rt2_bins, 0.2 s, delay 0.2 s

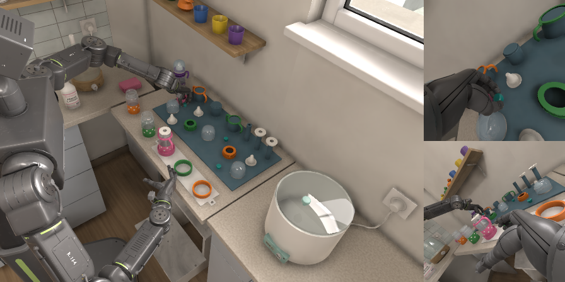R 392 9 91, -34 93 -14, 94 34 0, 81, tips 13 -10 103, 18 89 104, 3 90 105, -11 90 102, -24 88 86. L 588 399 70, 0 1 -100, -87 -50 0, 14, tips 13 -26 104, 20 -53 105, 5 -52 105, -8 -34 51, -17 -33 47. Base. Camera 315 -732 1028, 24 65 -72, 95 -30 5

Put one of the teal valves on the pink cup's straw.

0 128 128 128 128 128 128 0 128 128 128 128 128 128 128 128 128 128 128 128 128 128 128 108 97 143 129 127 115 254 128 128 128 128 128 128 128 128 128 128 128 128 128 128 128 128 128 128
